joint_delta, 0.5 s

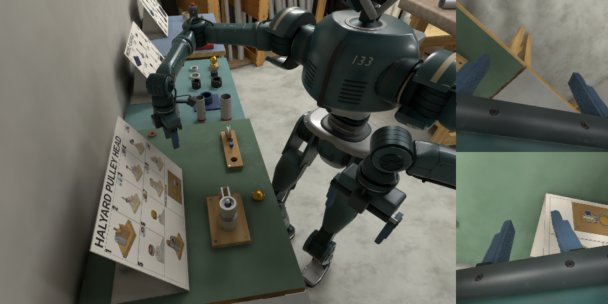R joints 84 63 -92 99 -93 84 -136, 458 -334 126, -1 0 -100, 14 99 0, 52. L joints 91 66 -84 128 -84 95 -118, 350 248 214, -1 -1 -100, 0 100 -1, 110. Torso joints 411. Base. Camera 773 333 746, -46 -55 -69, -75 66 -2

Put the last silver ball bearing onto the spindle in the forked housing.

R458598509399508461430500 L500500500500500501500500 B500500500
